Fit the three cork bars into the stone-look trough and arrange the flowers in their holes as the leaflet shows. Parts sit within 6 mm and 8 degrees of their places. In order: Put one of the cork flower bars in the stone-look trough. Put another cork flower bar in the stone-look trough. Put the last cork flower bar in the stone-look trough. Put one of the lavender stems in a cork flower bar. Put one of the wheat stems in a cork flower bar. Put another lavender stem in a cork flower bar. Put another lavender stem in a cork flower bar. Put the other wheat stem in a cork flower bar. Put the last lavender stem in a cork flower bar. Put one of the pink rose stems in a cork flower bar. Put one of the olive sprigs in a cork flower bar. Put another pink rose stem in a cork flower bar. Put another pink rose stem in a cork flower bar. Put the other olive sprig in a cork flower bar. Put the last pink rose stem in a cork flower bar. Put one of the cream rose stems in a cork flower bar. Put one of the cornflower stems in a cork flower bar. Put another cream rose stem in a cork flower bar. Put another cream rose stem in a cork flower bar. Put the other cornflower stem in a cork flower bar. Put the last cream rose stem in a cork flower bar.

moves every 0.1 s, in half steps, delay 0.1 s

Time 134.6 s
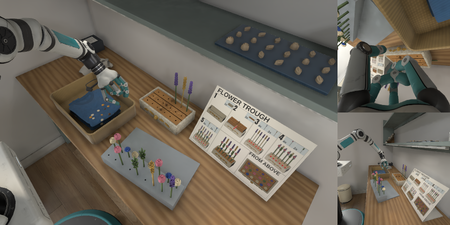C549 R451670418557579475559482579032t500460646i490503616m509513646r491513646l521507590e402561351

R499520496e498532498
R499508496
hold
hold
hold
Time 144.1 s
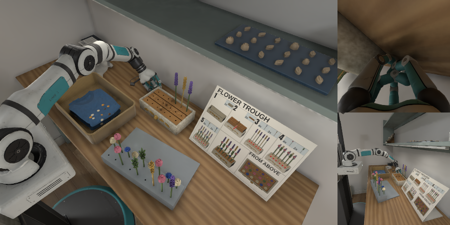C549 R488709472557579475559482579006t500494643i490503616m508512647r494510647l521507590e421610404

R493494503502498500500
R485492508502498498500
R478492511505500497500
R474496514505500497500
R471496518505500497500
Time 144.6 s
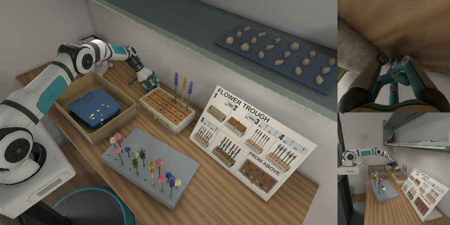C549 R483708476558578478558479579006t500493643i490503616m509511647r494510647l521507590e418609405

R467498521507498497500
R464498523507498495500
R462496525507498495500
R460498525507498495500
R462498523507500495500
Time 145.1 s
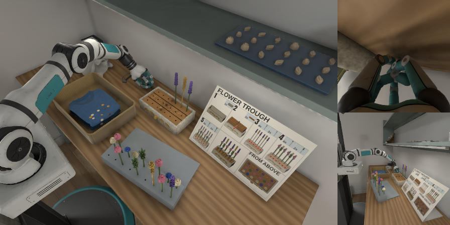C549 R473708483562577483555472578006t500494643i490503616m509511647r494510647l521507590e412610407

R462498523507500497500
R466498523507498497500
R469498522507498497500
R474498514507498497500
R478496513505500497500
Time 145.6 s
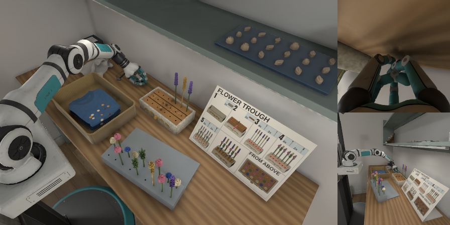C549 R464708490565575488553466577006t500494643i490503616m509511647r494510647l521507590e406613408

R485496508502500498500
R490500503
R496496501502500500500
hold
hold
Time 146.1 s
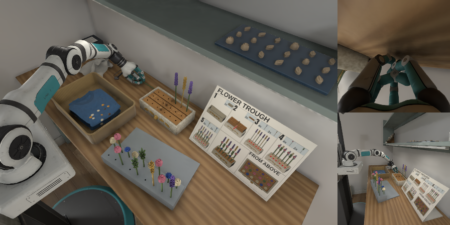C549 R462708492566575489553464577006t500493643i490503616m509511647r494510647l521507590e405614409

R499498496
hold
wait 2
R501498496
R501500496
R500500498
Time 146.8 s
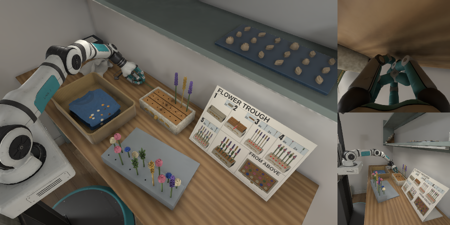C549 R462708492565575489553464577006t500493643i490503616m509511647r494510647l521507590e405614409

hold
hold
Rt500496500m501503500r498502500
Rt500496501
Rt500496501r497501500
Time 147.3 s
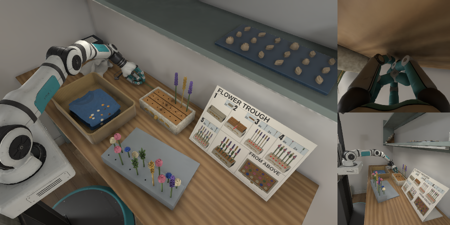C549 R462708492565575489553464577010t500491644i490503616m509513647r493511647l521507590e405615409

Rt500496501m502502500r497501500
Rt500495501m501501500r498502500
Rt500495501
Rt500495501r499502500
Rt500495501r498502500
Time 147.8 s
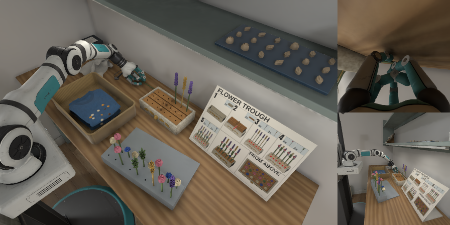C549 R462708492565575489553464577018t500484645i490503616m511515647r490513647l521507590e405615409

Rt500495501
Rt500495500r499501499
hold
Rt500495500
R501496496
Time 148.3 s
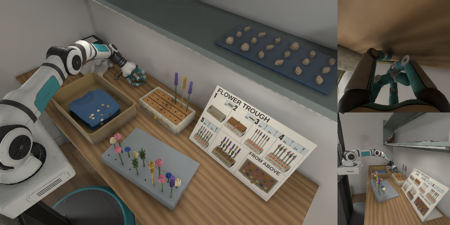C549 R462708492565575489553464577023t500479645i490503616m511515647r489515646l521507590e405615409

R501482496t500495500
R501466496t500497499
R503452494500500502500t500503498
R506450489499500506500t500505499
R515454482500502516500t500504500
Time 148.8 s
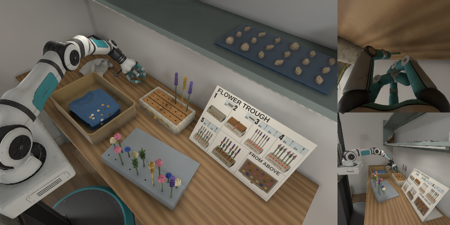C549 R463700491564576489554466577023t500478643i490503616m511515647r489515646l521507590e406606408

R522460477501502524500t500500501
R528468472500502530500t500498502
R531476468499502534500
R533484468501500535500t500500501
R535488469501498535500t500502499
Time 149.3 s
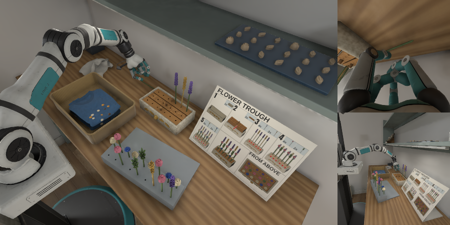C549 R469693484540591489562482576024t500477646i490503616m511515647r489515646l521507590e416594402

R536494471503498535500
R536504475506498531500
R533512482507496523500t500499500
R528520488508496517500t500499501
R517526492
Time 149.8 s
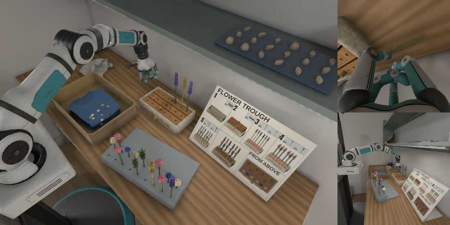C549 R478695479516599494563494578023t500478645i490503616m511515647r489515646l521507590e427594398

R509526495502500502500t500501499
R503514496
hold
hold
hold
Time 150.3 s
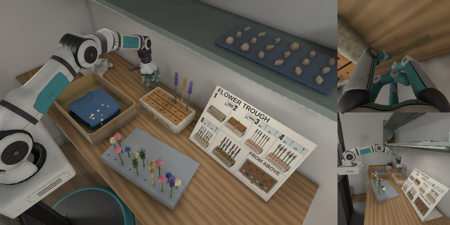C549 R479699479515599495563495578022t500479644i490503616m511515647r489515646l521507590e428597398

hold
R502512498505500507500
R503524496508500511500t500501500
R505528495509500509500
R503524496507500507500
R501520496
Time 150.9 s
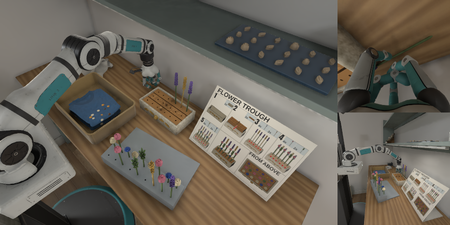C549 R480704479509600500563495577022t500480644i490503616m511515647r489515646l521507590e430598397

R502518498502500502500
R502512498
R501508496
R499504496t500500499
R498502498
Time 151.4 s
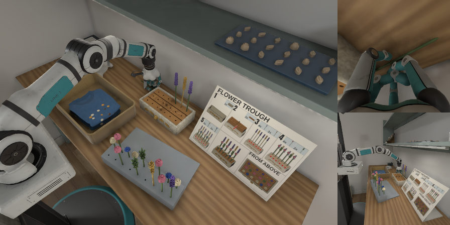C549 R480709479507600501563495577022t500480644i490503616m511515647r489515646l521507590e432601397

R500500498
Rm500500499
Rm501501499
Rm502502500
hold
Rm500501501
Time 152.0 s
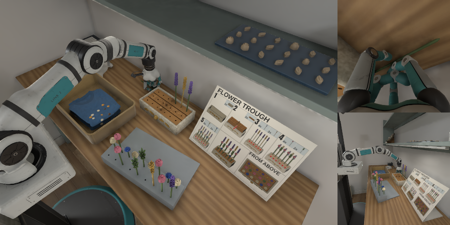C549 R480710479507600501563495577022t500480643i490503616m511515646r489515646l521507590e432602397

Rt500502502m498498500r502498500
hold
Rt500502502m498498500
Rt500502502m498498500r502498500
Rt500502502m498498500r502498500
Rt500503501m499498500
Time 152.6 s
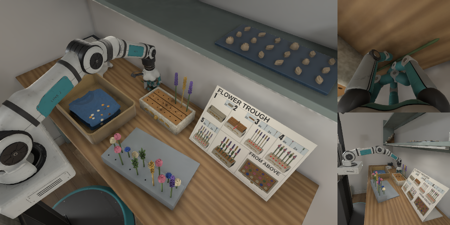C549 R480709479507600501563495577016t500483646i490503616m509513646r491512646l521507590e432602397

Rt500505500m499498500r501498500
Rt500505499m499498500r501498500
Rt500504499m498498500r501498500
Rt500503499m498498500r502498500
Rm498498500r502498500
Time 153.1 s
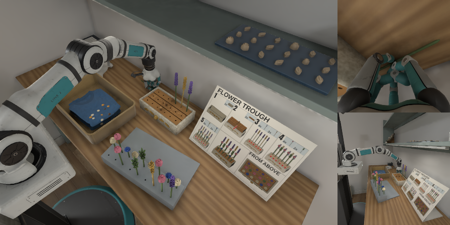C549 R480709479507600501563495577008t500489645i490503616m507510647r493510647l521507590e432602397

Rm498498500r502497499
Rt500502499r503497498
Rt500503499m498498499r503496498
Rm497497498
Rt500504499m496497498
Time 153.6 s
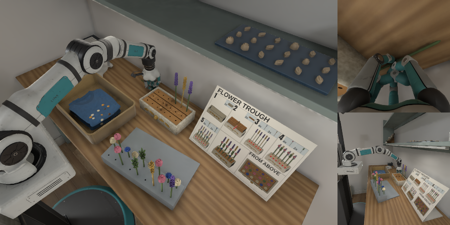C549 R480709479507600501563495577005t500491645i490503616m507509647r493508647l521507590e432602397

Rm495497497r504496497
Rt500504498m495496496
Rt500502499m496496497
Rm497497498r504497498
hold
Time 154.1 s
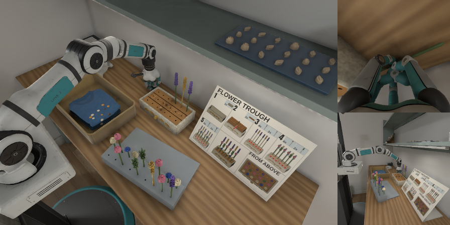C549 R480710479507600501563495577000t500494645i490503616m506506646r493506646l521507590e432602397

Rt500495501m501503500r500503500
hold
Rt500495501
Rt500495501m501503500r499503500
Rt500495501m501503500r499503500
Rt500495501
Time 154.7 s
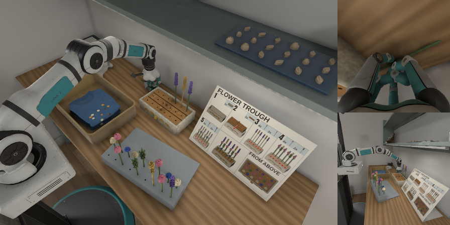C549 R480710479507600501563495577008t500488645i490503616m508509646r493509646l521507590e432602397

Rt500495501m501503500r499503500
Rt500495501m502503501r499502500
Rt500495501m502503501r498502500
Rt500495501r498503501
hold
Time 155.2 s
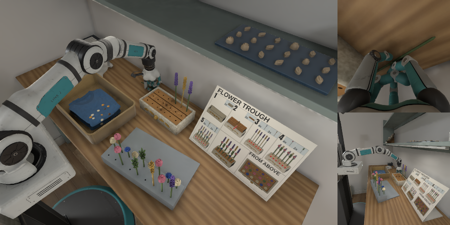C549 R480709479507600501563495577018t500482646i490503616m510514646r491513646l521507590e432602397

Rt500495500
hold
Rt500495500
R498496498t500495500m501501500
R498494498
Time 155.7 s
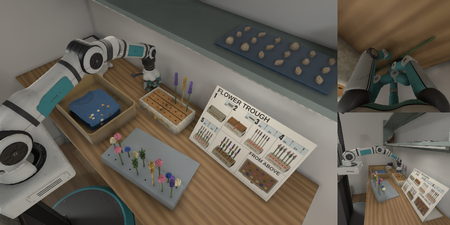C549 R480709479507600501563495577023t500477645i490503616m510514647r490515647l521507590e432602397

Rt500501499
R501496496t500505498
R501496496t500505499
Rt500502500
Rt500499502
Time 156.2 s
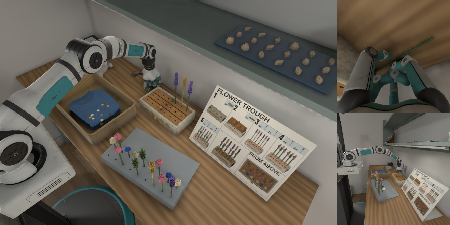C549 R480709479507600501563495577023t500478644i490503616m511515647r490515647l521507590e431601397

Rt500498502
Rm498498500r501498500
Rt500501500
Rt500502499
Rt500501499m499498500r502498500
Rm499498500r502498500
